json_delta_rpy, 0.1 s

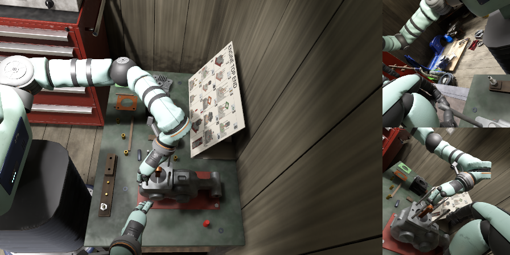R 475 -185 1081, 7 20 -98, 37 91 21, 81, tips 13 -10 103, 18 89 104, 3 90 105. L 488 -35 1017, -3 -3 -100, 55 84 -4, 0, tips 14 -32 90, 15 -48 91, 6 -37 53. Base. Camera 511 -332 1797, 12 51 -85, 99 -2 13

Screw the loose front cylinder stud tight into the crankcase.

{"left": {"position": {"x": 0.5, "y": 0.5, "z": 0.1}, "rotation": {"roll": -0.2, "pitch": 0.0, "yaw": 12.5}, "thumb": {"thumb_x": -0.5, "thumb_y": 3.2, "thumb_z": 1.0}, "index": {"index_x": -0.5, "index_y": -3.4, "index_z": 1.0}}}
